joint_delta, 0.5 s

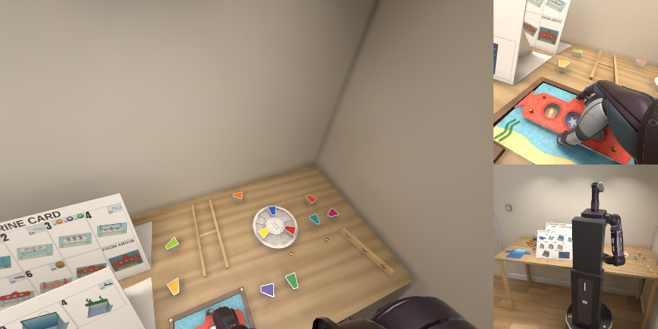R joints -29 18 -49 112 -23 -36 61, 172 77 19, -8 49 -87, 99 15 -1, 46, tips 13 0 105, 13 80 106, 5 38 52, -9 36 47, -18 35 43. Torso joints 802. Base. Camera 128 -18 725, 69 -14 -71, -21 -98 0

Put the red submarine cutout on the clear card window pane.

R500500500501501499500511t500491500i500507499m500499505r500498503l500499503 B500500500
